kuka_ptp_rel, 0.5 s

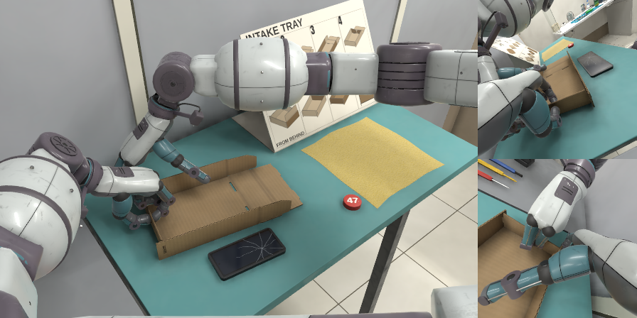R joints 92 10 -75 62 76 -65 -26, 826 129 38, -3 -18 -98, 29 94 -18, 115, tips 110 -32 111, 31 101 130, 7 105 137. L joints 96 45 -89 74 126 -64 -82, 746 200 24, -5 -11 -99, 11 99 -11, 0, tips 24 -51 132, 28 -69 135, 9 -57 78. Torso joints 466. Base. Camera 164 459 710, 58 -50 -65, -66 -75 -1

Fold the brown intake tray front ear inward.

R: PTP_REL {A1 2.23, A2 5.42, A3 1.74, A4 4.94, A5 1.28, A6 -2.50, A7 3.92}
R: GRIP(114.6)
L: PTP_REL {A1 -0.12, A2 -0.26, A3 -0.06, A4 -0.44, A5 0.02, A6 -0.27, A7 -0.22}
L: GRIP(0.6)
SET_torso({t1 1.0})
